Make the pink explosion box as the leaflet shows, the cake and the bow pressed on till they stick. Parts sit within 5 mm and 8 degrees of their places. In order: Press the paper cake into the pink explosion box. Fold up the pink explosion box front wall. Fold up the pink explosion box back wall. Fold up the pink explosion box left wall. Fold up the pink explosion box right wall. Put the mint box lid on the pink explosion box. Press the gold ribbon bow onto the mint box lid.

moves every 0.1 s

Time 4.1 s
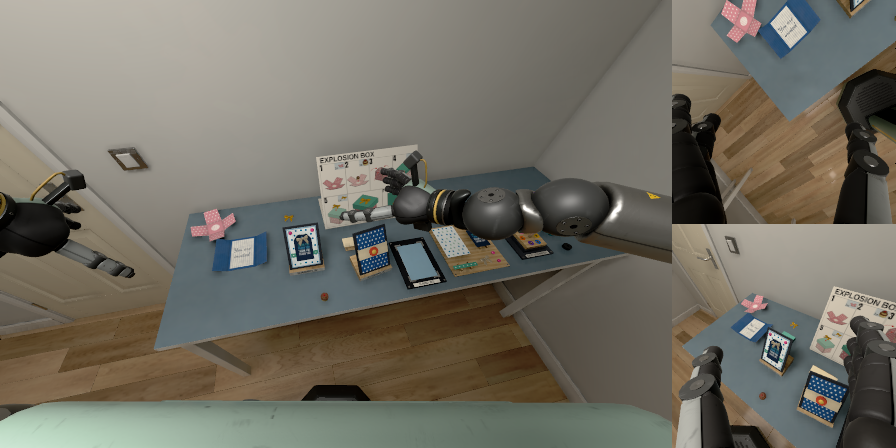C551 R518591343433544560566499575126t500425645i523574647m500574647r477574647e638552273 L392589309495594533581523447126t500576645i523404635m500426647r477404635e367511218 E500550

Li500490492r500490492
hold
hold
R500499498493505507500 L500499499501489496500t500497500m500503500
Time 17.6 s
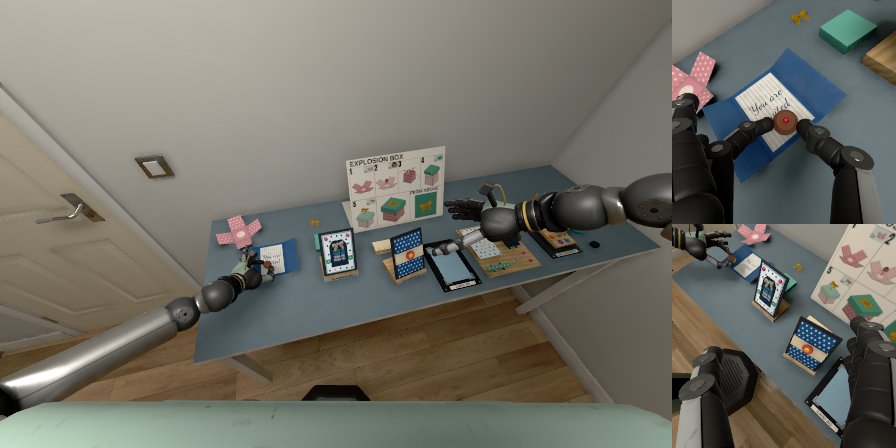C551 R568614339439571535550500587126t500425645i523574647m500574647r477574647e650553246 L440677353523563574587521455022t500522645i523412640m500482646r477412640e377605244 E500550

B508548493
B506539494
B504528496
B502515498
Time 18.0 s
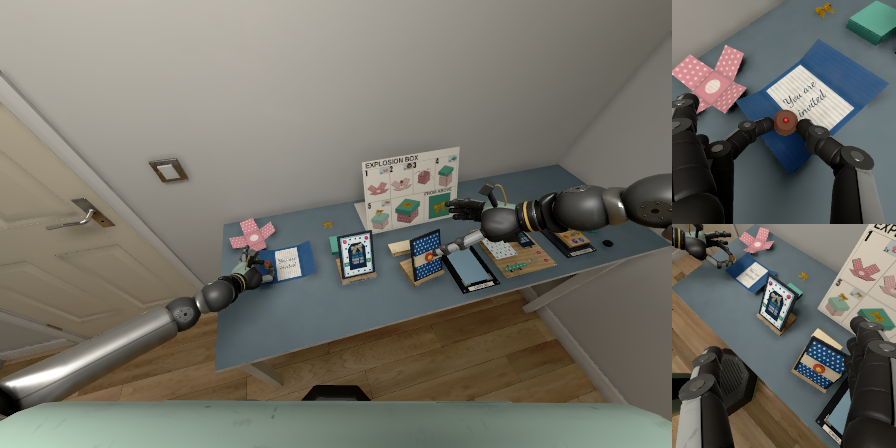C551 R569614339439571535550500587126t500425645i523574647m500574647r477574647e649553245 L440677353524563574587520455022t500522645i523412640m500482646r477412640e376605244 E500550

hold
hold
hold
hold
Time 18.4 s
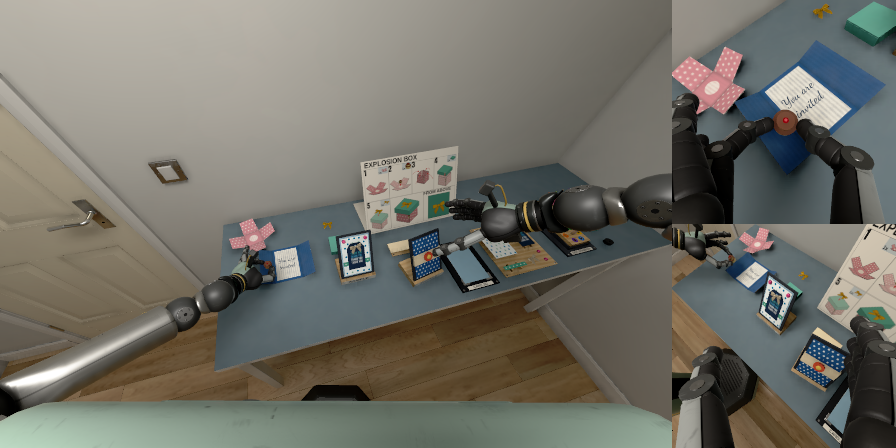C550 R568614339439571535550500587126t500425645i523574647m500574647r477574647e645553246 L439676353523563574587521455022t500522645i523412640m500482646r477412640e372605245 E500550

hold
hold
hold
L500499499
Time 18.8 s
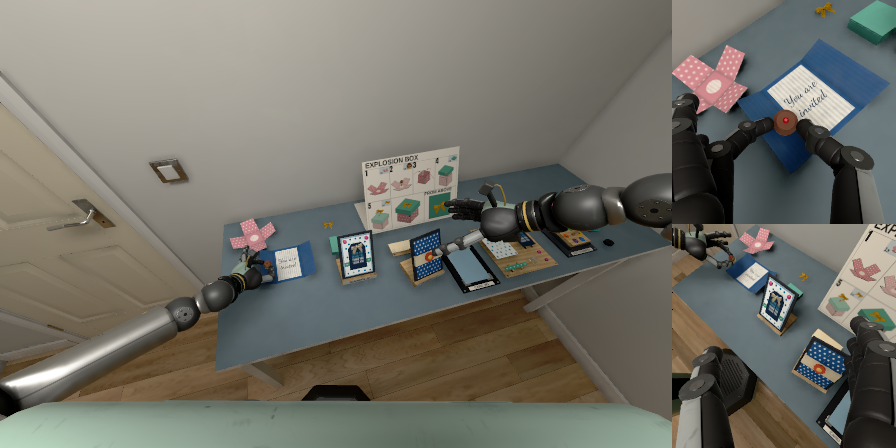C551 R568614339439571535550500587126t500425645i523574647m500574647r477574647e647553246 L439677353523563574587521455022t500522645i523412640m500482646r477412640e374605245 E500550

hold
hold
L495500509497500499500
L488501520494500498500
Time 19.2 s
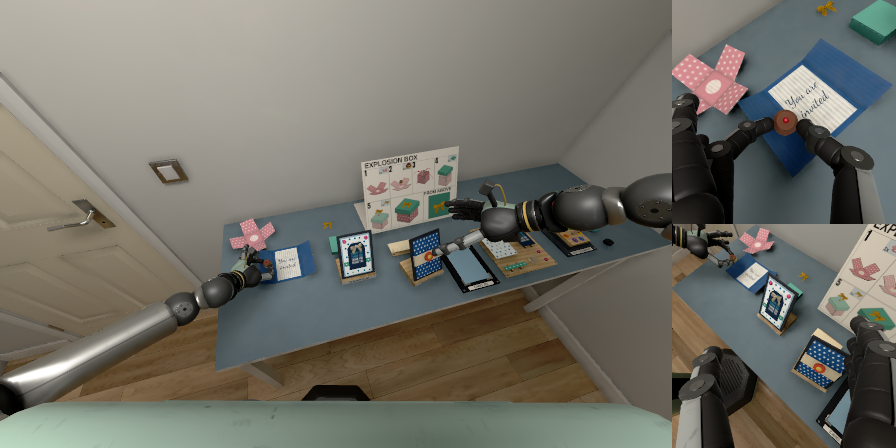C550 R568614339439571536550500587126t500425645i523574647m500574647r477574647e646553246 L438677356524565573587519455022t500522645i523412640m500482646r477412640e373605246 E500550

L482502531494500497500
L479503537494500497500
L477503540494500498500
L476504540494501498500t500495499i500501501m500509498r500501501e512500534
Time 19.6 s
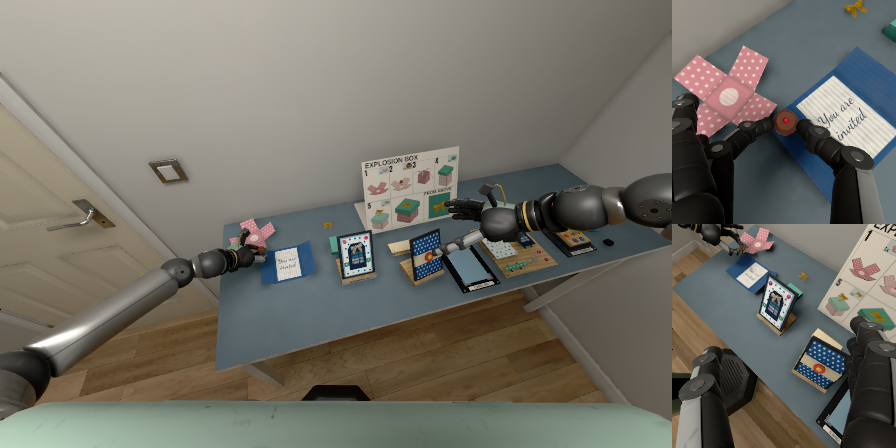C551 R568614339439571535550500587126t500425645i523574647m500574647r477574647e646553246 L429679372527570566587511453022t500522645i523412640m500482646r477412640e377605256 E500550

L476504539495501499500t500494498i500503502m500510497r500503502e514499536
L477503537495500500500t500493498i500504502m500511496r500504502e517498536
L481504532495500500500t500492498m500512496
L483504528495500500500t500493498i500504502m500510496r500504502
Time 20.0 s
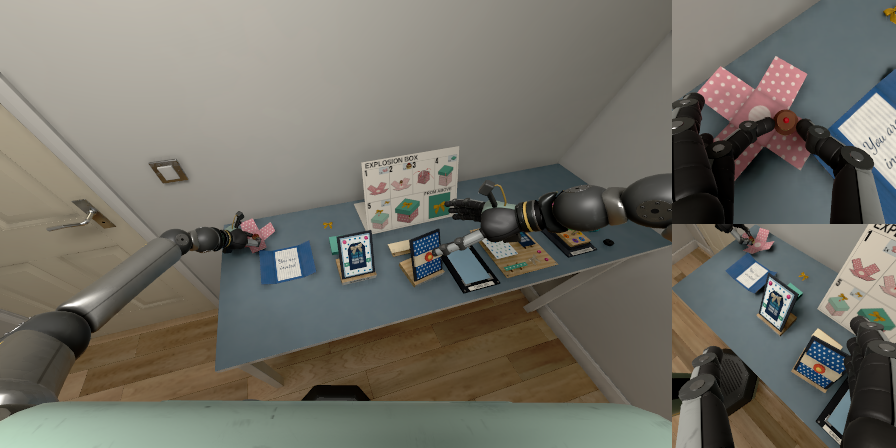C551 R568614339439571535550500587126t500425645i523574647m500574647r477574647e646553246 L419681388528575561587507452021t500522645i523416642m500483646r477416642e383604271 E500550

L487505521495500500500t500494498i500504502m500509497r500504502
L491503514495500500500t500495499i500503501m500508498r500503501
L496502506t500496499i500499499m500506498r500499499
Li500495498r500495498
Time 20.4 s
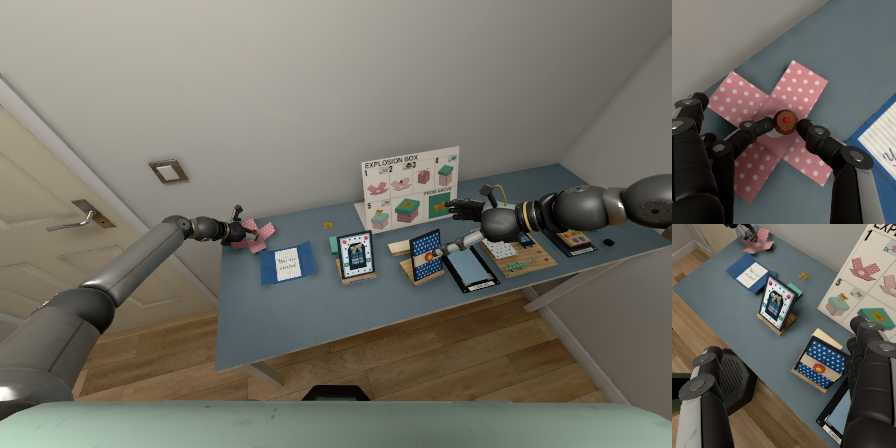C551 R568614339439571535550500587126t500425645i523574647m500574647r477574647e646553245 L416683393528578556587503451022t500522645i523418643m500483647r477418643e389603281 E500550

Li500494497r500494497
L499498498500500500500
hold
hold
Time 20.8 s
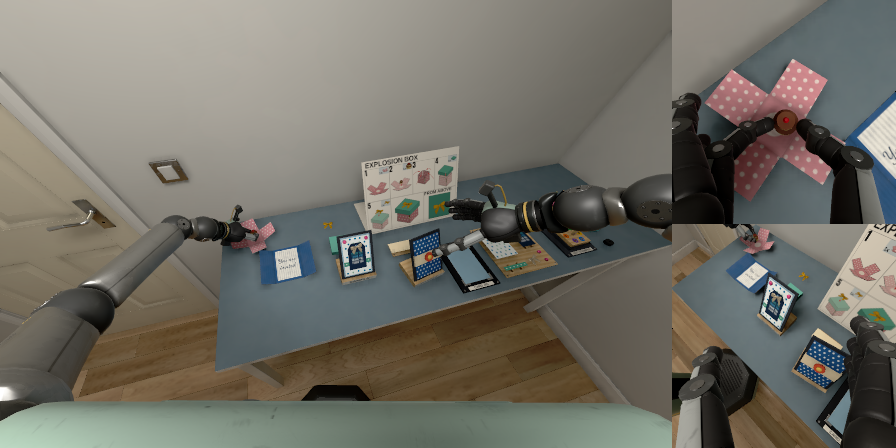C551 R568614339439571535550500587126t500425645i523574647m500574647r477574647e646553245 L416683393528578556587503451022t500522645i523414641m500482646r477414641e389603281 E500550

L495506503i500498499r500498499
L492513505
L494514504
L497512501
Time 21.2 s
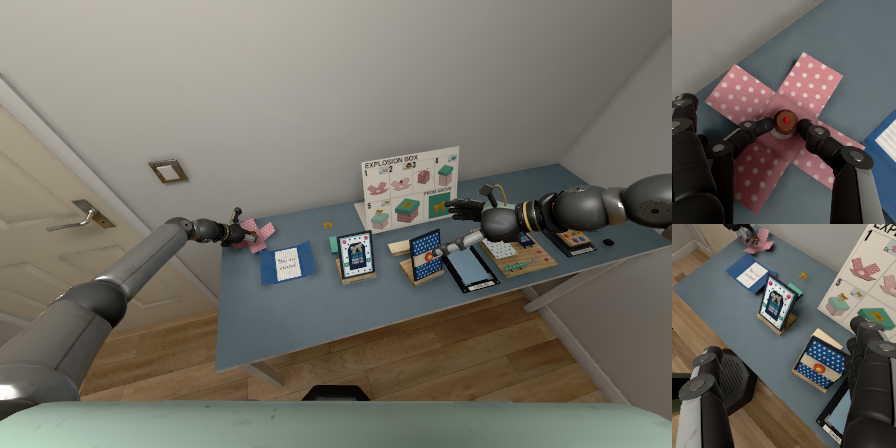C551 R568614339439571535550500587126t500425645i523574647m500574647r477574647e646553245 L413688395528578556587503451022t500522645i523412640m500482646r477412640e393603284 E500550

L498511499
L499510498
L499506498
hold
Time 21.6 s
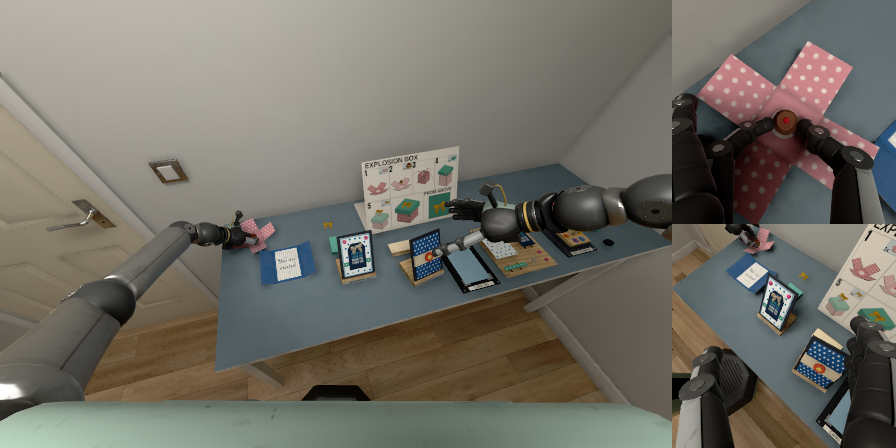C551 R568614339439571535550500587126t500425645i523574647m500574647r477574647e646553245 L413692395528578556587504451022t500522645i523412640m500482646r477412640e395604286 E500550

hold
Lt500495498i500502501m500508497r500502501
Lt500494498i500503502m500510496r500503502
Lt500497499i500501501m500505498r500501501
L500499499t500500501i500499499m500499500r500499500
L500498499t500501500
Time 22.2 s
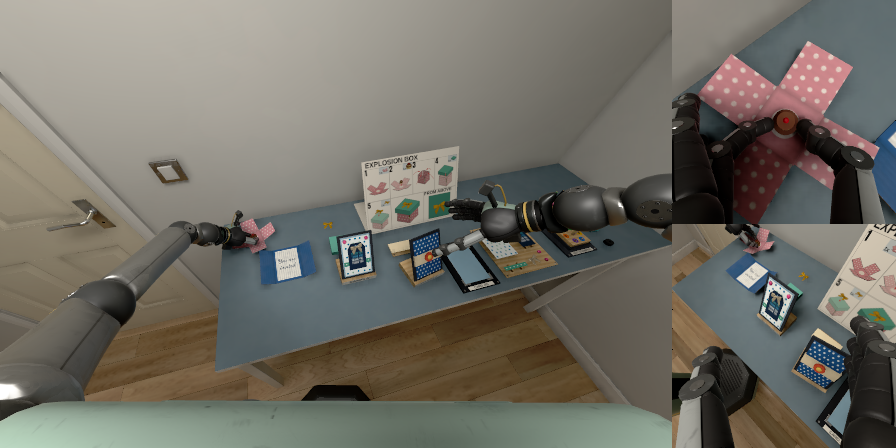C551 R568614339439571535550500587126t500425645i523574647m500574647r477574647e646553246 L413692395528578556587504451023t500522645i523413641m500482646r477411640e395604286 E500550

Lt500501500m500499500r500499499
L500498499t500501500
L500496499t500502500i500499500m500499500r500501500
Lt500503500m500497500
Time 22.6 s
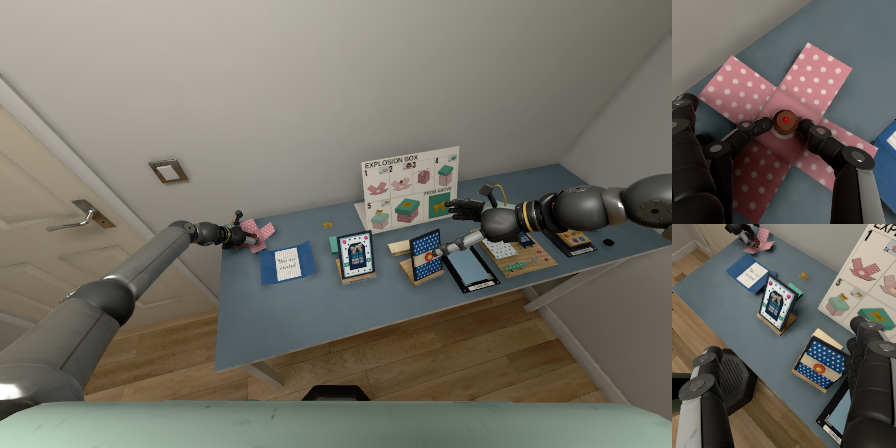C551 R568614339439571535550500587126t500425645i523574647m500574647r477574647e646553245 L413691395528578556587504451025t500524645i523412640m500480646r477411640e395604285 E500550

hold
Lt500501500i500494496m500497500r500493496
Li500490493r500489493
Lt500499500i500490492r500490492
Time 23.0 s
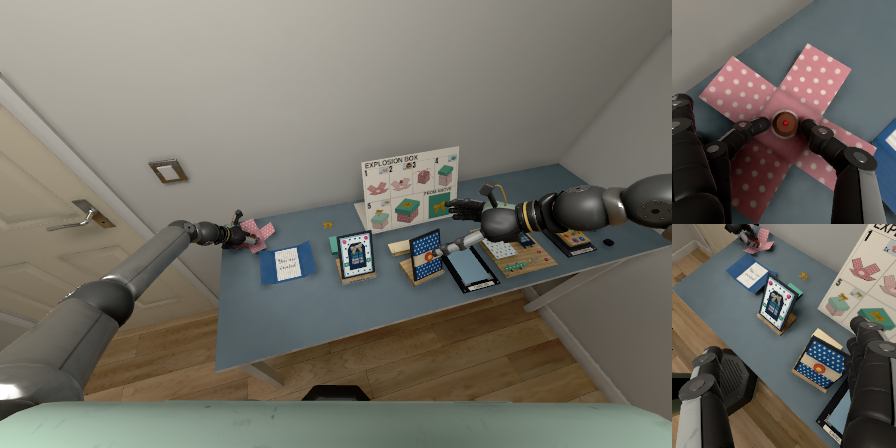C551 R568614339439571535550500587126t500425645i523574647m500574647r477574647e646553245 L413691395528578556587504451031t500526645i523406636m500477647r477406636e395604285 E500550

Lt500496500i500491493m500504500r500492493
L501498500t500494500m500505500
Lt500494500m500505500
L500499500t500494500m500505500
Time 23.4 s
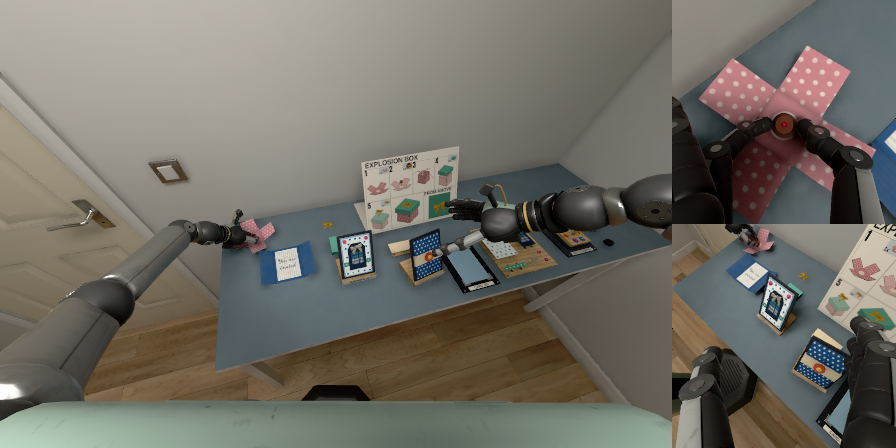C551 R568614339439571535550500587126t500425645i523574647m500574647r477574647e646553245 L413691396528578556587504451023t500521645i523400631m500481647r477398630e395604286 E500550

Lt500499500m500501500
Lt500495498i500499499m500508497r500501501
L500501498i500501501m500509497r500505504
L500503498t500493498i500502502m500510497r500506505
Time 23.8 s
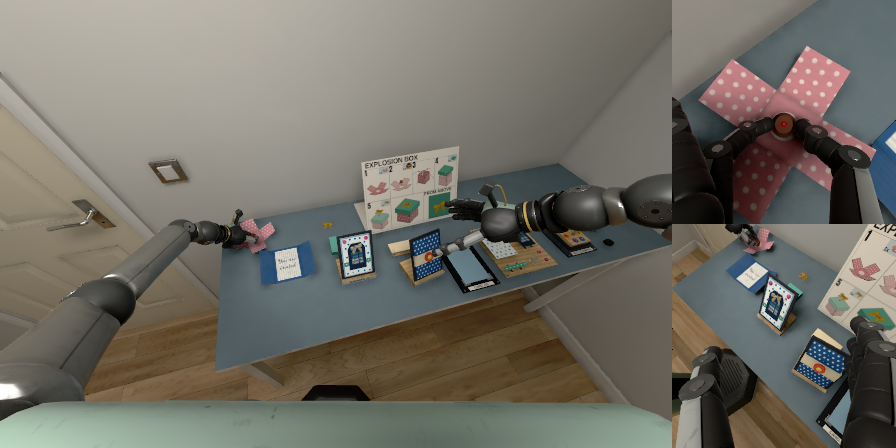C551 R568614339439571535550500587126t500425645i523574647m500574647r477574647e646553245 L413691396528578556587504451019t500520645i523400632m500482646r477399631e395604286 E500550

L500505498i500502502r500506505
L500507498r500505504
L500508498
hold
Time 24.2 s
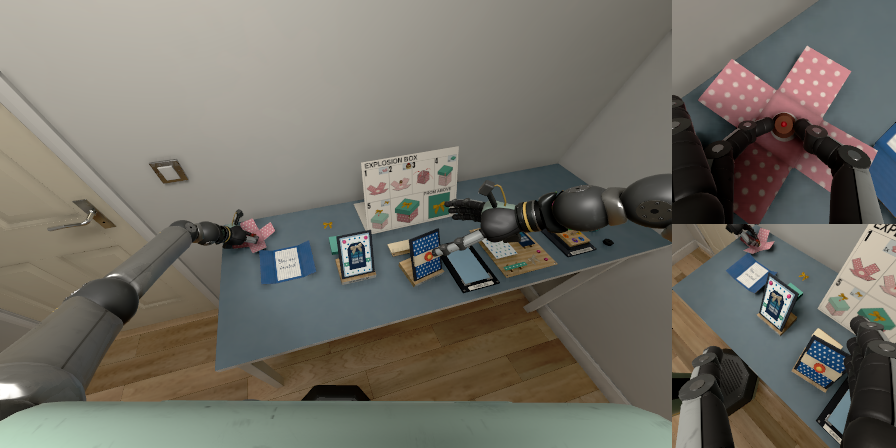C550 R568614339439571536550500587126t500425645i523574647m500574647r477574647e646553246 L413691397528577557587504451019t500520645i523402634m500482646r477406636e396604287 E500550

hold
hold
hold
L500504497t500497499m500505499
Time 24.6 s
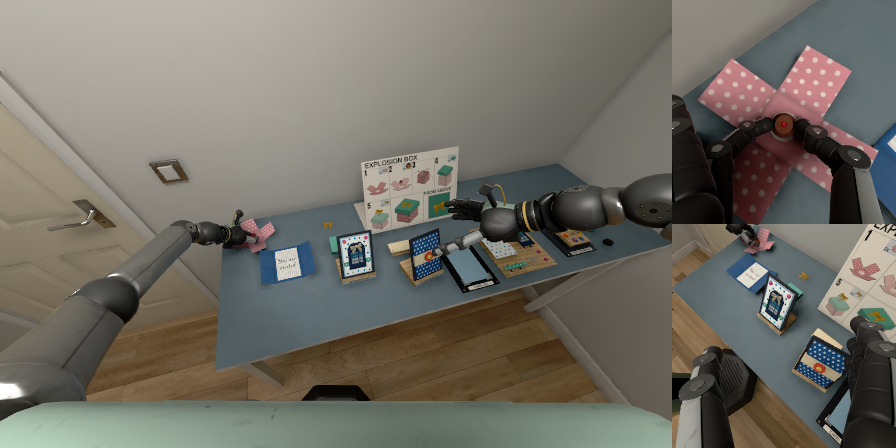C550 R568614339439571535550500587126t500425645i523574647m500574647r477574647e646553247 L413691397528577557587504451020t500520645i523403634m500482646r477406636e396604287 E500550

L500501497t500499500m500501500
L500501498t500501500m500499500
hold
L500502498t500502500m500499500
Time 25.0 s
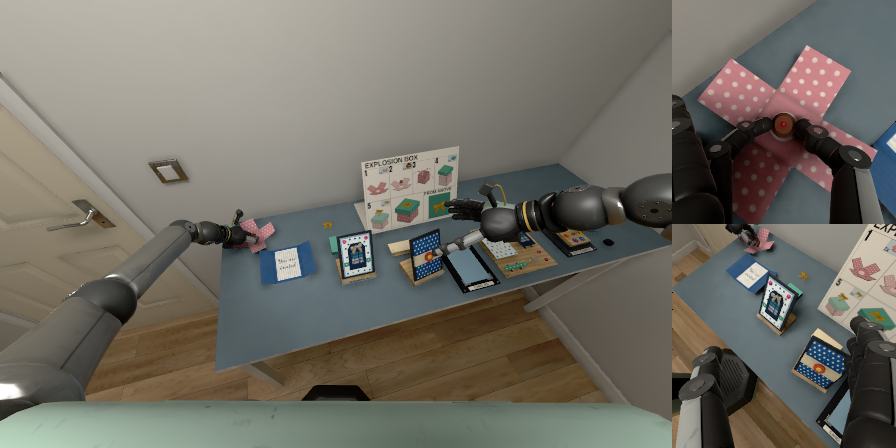C551 R568614339439571535550500587126t500425645i523574647m500574647r477574647e646553246 L413691396528578556587504451022t500521645i523403634m500480646r477406636e396604286 E500550

L500503498m500499500
L500503498t500506500m500496500r500499500
L499503498t500507500i500497498m500494500r500495497
Lt500508500i500496497r500494495
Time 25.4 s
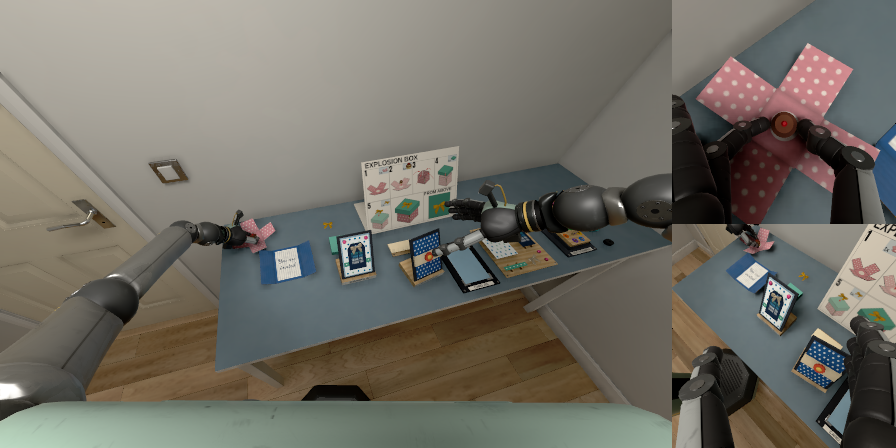C551 R568614339439571535550500587126t500425645i523574647m500574647r477574647e646553246 L413692396528578557587504451029t500523645i523402634m500476646r477404635e396604287 E500550

L500503497t500508500i500496496m500498500r500495495
Lt500507500i500497497
Lt500507501i500497497r500498498
Li500497498
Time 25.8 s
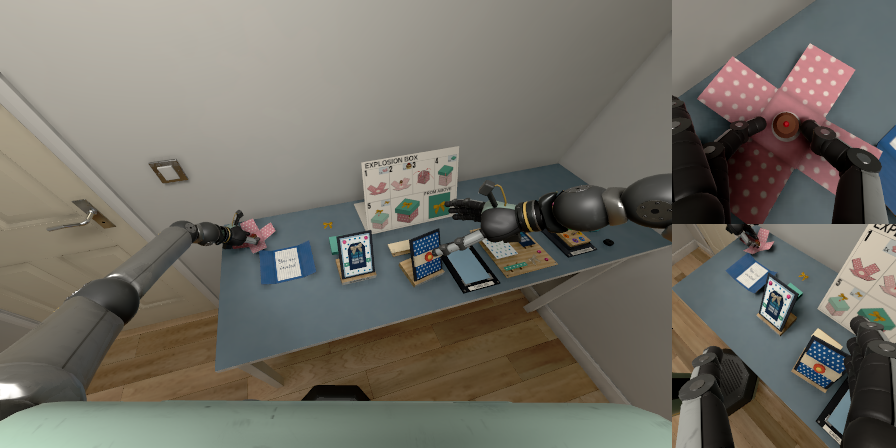C551 R568614339439571535550500587126t500425645i523574647m500574647r477574647e646553246 L413692396528577556587503452035t500527644i523401633m500474646r477404635e396604287 E500550

hold
Lt500503501i500497497m500501500r500493494
L501501498t500498501m500505500
L501500498
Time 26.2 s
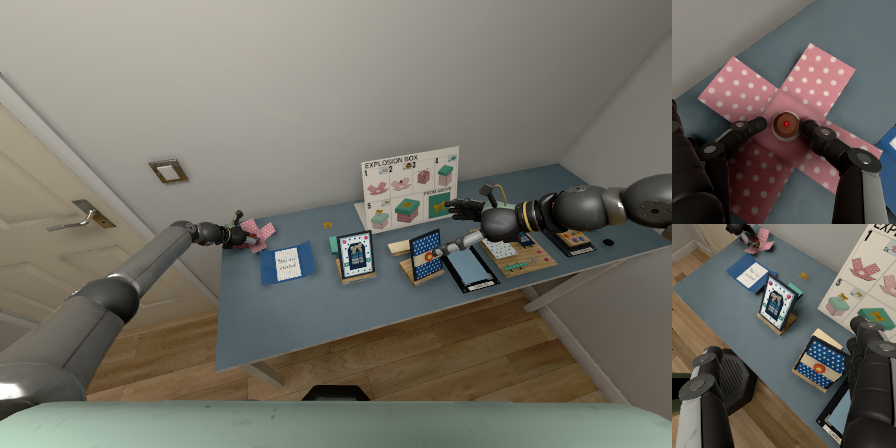C551 R568614339439571535550500587126t500425645i523574647m500574647r477574647e646553246 L413692396528578556587503451033t500527644i523398630m500475646r477402633e396604287 E500550

Lt500497501m500505500
L499500498t500497501m500505500
Lt500496500m500505500
Lt500495500m500499500
Lt500495500m500499500
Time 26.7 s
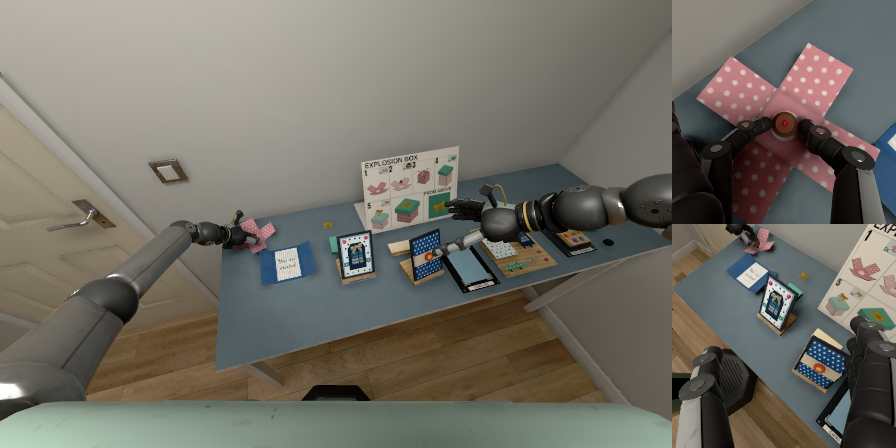C551 R568614339439571535550500587126t500425645i523574647m500574647r477574647e646553246 L413692396528578556587503451025t500522645i523398629m500479647r477400631e396604287 E500550

Lt500498500
L499499498i500501501m500508498
L499498498t500497499i500505504m500514496r500501501
L499496499t500495498i500506505m500515495r500505504
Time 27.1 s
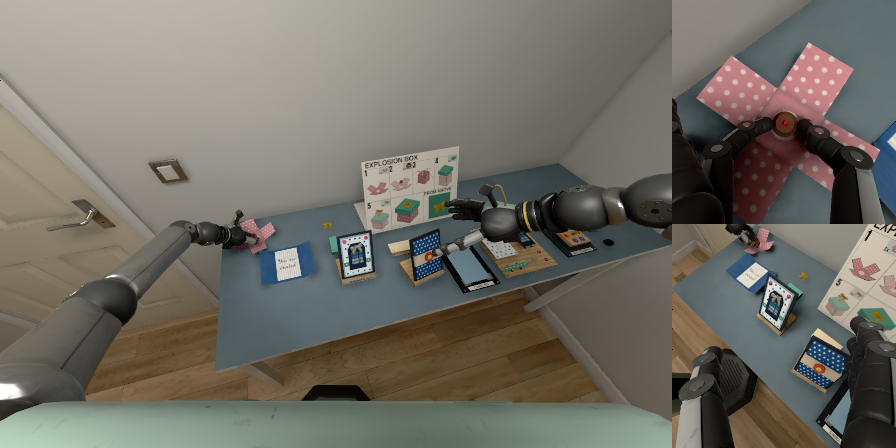C551 R568614339439571535550500587126t500425645i523574647m500574647r477574647e646553245 L413692396528578556587503451022t500522645i523400631m500482646r477400632e396604286 E500550

L500494499t500496499i500506505m500507498r500506505
L500495499t500496499i500506505m500504499
Li500507505r500503502
Li500506504r500501501
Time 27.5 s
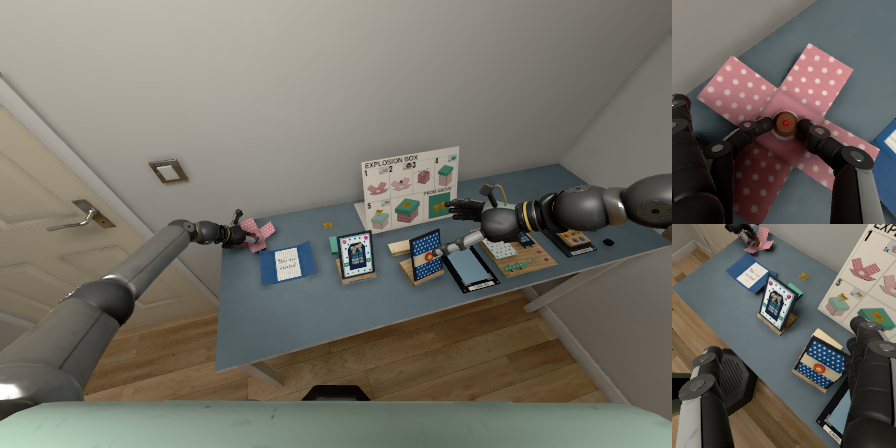C551 R568614339439571535550500587126t500425645i523574647m500574647r477574647e646553245 L413690396528578556587504451023t500522645i523408637m500482647r477406637e395604285 E500550

hold
L500498499i500503502r500501500
R498500499502500498500 L500494499r500500499
R497501499503500496500 L500489499r500501500
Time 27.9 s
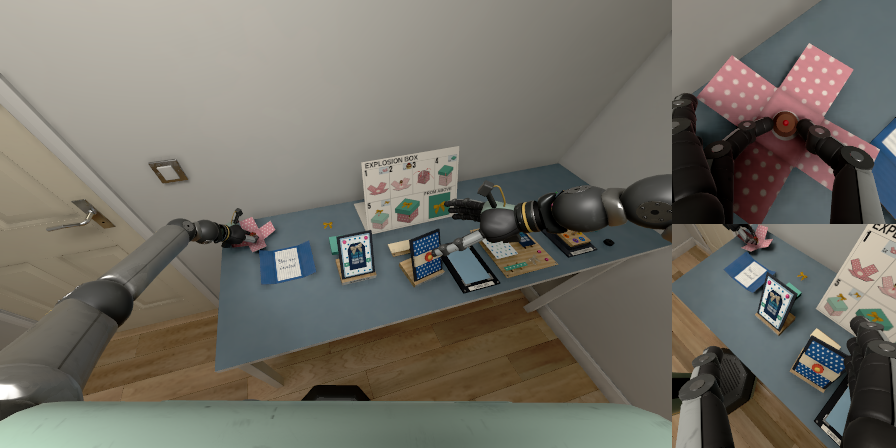C551 R568614339440571537550497587126t500425645i523574647m500574647r477574647e646553245 L413689396528578556587504451023t500522645i523411640m500482647r477407637e394604285 E500550

R496502498504501496500 L500485499r500504503
R495503498504501496500 L500484497
R493506499505501495500 L504488487501496501500e484500484
R489509500506501494500 L510493476502491502500
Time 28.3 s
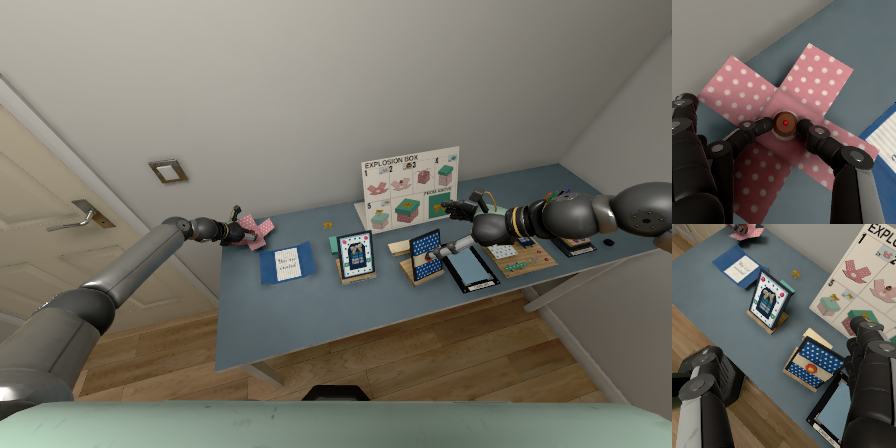C551 R565617339446573543551488585126t500425645i523574647m500574647r477574647e646553245 L414684392525578558589505455023t500522645i523412640m500482647r477411640e389603280 E500550

R487511500506501493500 L516495462504489503500m500506498r500500499
R486513500506501493500 L519495453505488503500m500505498r500499499
R485515501507501493500 L522495448505488502500r500501500
R484517501506501493500 L522495449504489501500t500495498i500502501m500507498r500502501e486503463
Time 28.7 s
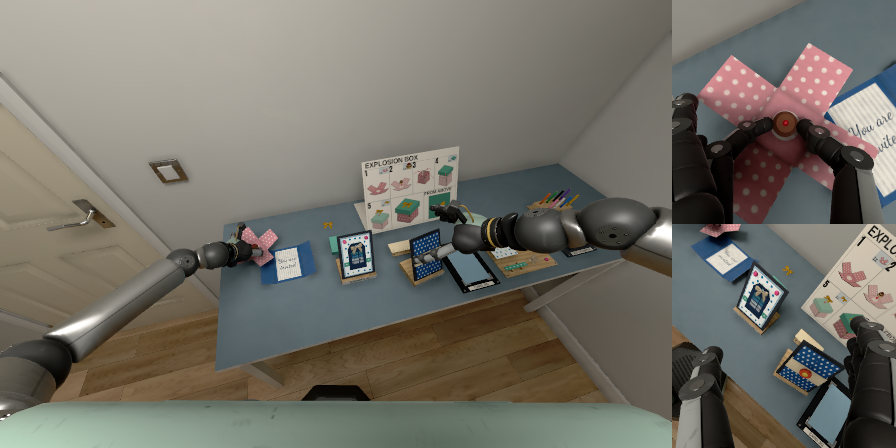C551 R559623340454573550550474583126t500425645i523574647m500574647r477574647e645555251 L423682373511574566595511472023t500522645i523412640m500482646r477412640e380607261 E500550

R482518502506501493500 L521497449503490501500t500494498i500503502m500508498r500505503e489501468
R482518503506501493500 L521498449503491500500t500493498i500505503m500509497r500506503e492501471
R482518502506501493500 L521499450502491500500i500505503m500511496r500507504e495502474
R481518501506501493500 L521499448501491499500t500492497m500512495r500506503e498504477
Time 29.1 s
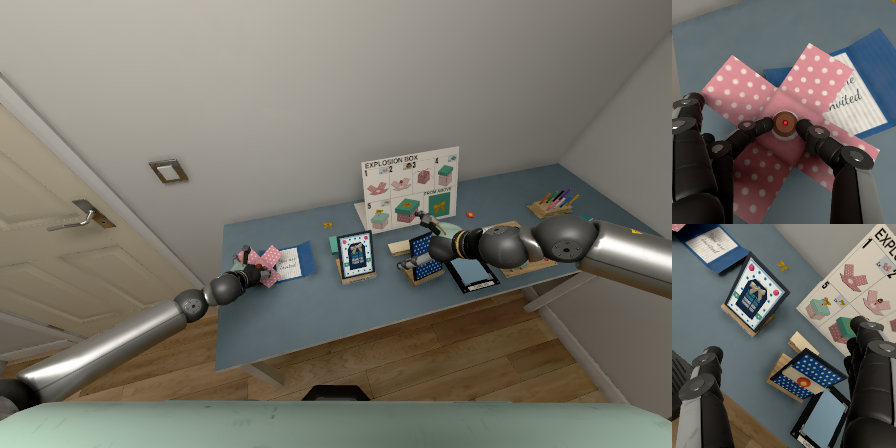C551 R551632342463573557547462579126t500425645i523574647m500574647r477574647e642560260 L433681350501572569599511487022t500522645i523417643m500482646r477418643e376607247 E500550

R483517500506501493500 L519500449500491499500i500503501m500512496e501505479
R484516501506501493500 L520501448499491498500t500491497i500502501m500512496r500503501e504508481
R485516501506501493500 L520502449498491498500i500502501e508512484
R485515501506501493500 L519504450497491498500i500503501m500513496e513516486
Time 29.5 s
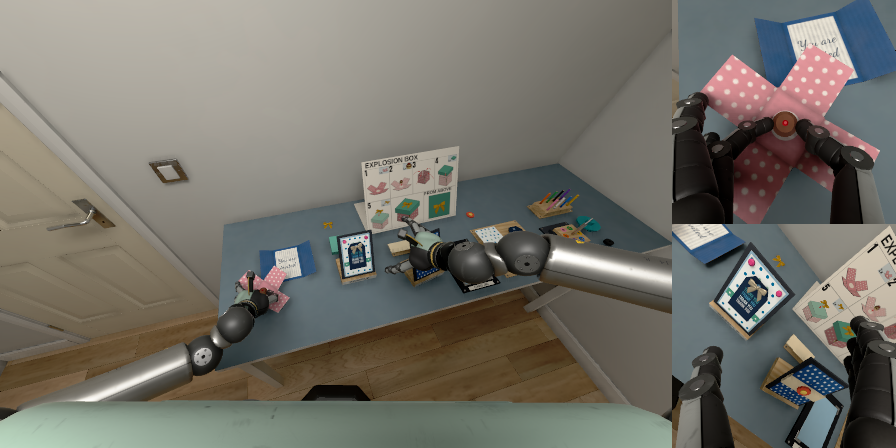C551 R544639343471571564543450575126t500425645i523574647m500574647r477574647e638567270 L441682328494574566600508500021t500521644i523419644m500482646r477422645e377610239 E500550

R487512501505501493500 L517508456496491497500e517518488
R490509500505501494500 L513512463496491497500e519518490
R492507500505501495500 L509514475498492498500t500493498i500501500m500511497e519517493
R494506500504500495500 L505516485499493499500t500496499i500499500m500507498r500499500e517514496
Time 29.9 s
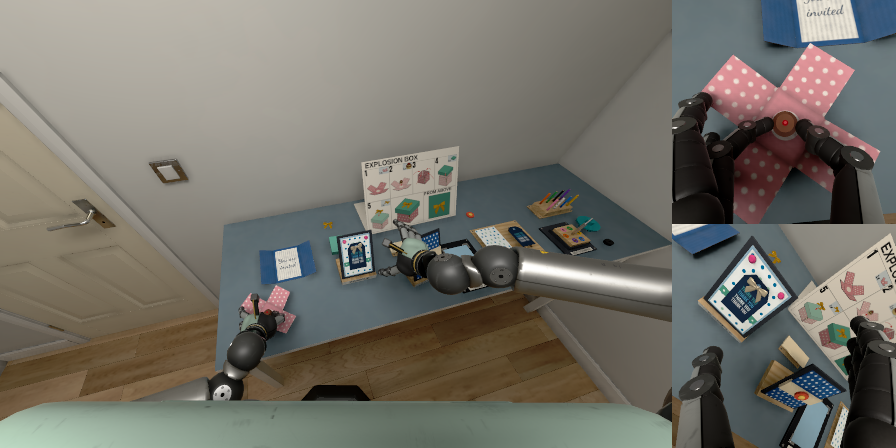C550 R540643344478568570539441570126t500425645i523574647m500574647r477574647e634573276 L446688314490578562599504512022t500521645i523422645m500482647r477422645e384617234 E500550

R496504499503500495500 L502514493t500497499i500495498m500505498r500495498
R497502499503501496500 L500510499i500493497r500493497
R498501499502501497500 L499508500t500496499i500494497m500506498r500493497
R498500499502500498500 L500506499i500495497r500495497
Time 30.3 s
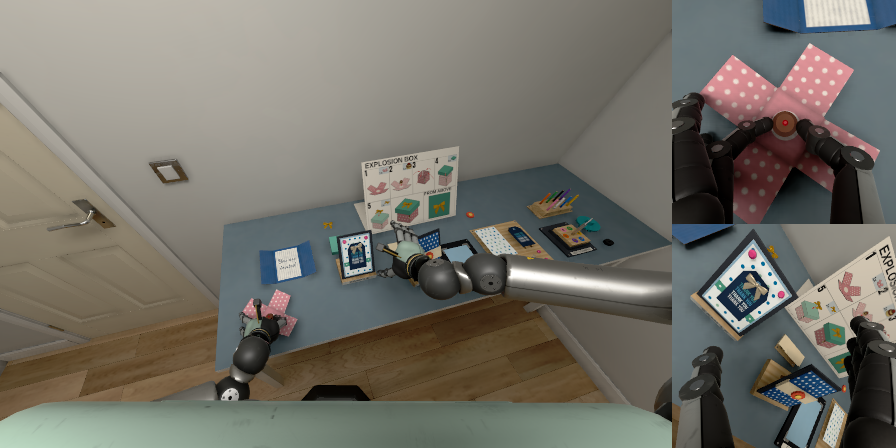C551 R539644344482567572536436568126t500425645i523574647m500574647r477574647e631576278 L446693314488578561599504514022t500522645i523415642m500481647r477415642e387620233 E500550

R499499499502500498500 L500503499
Lm500507498
R500500499 Lt500495499m500509498
Lt500494498i500503501m500510497r500503502
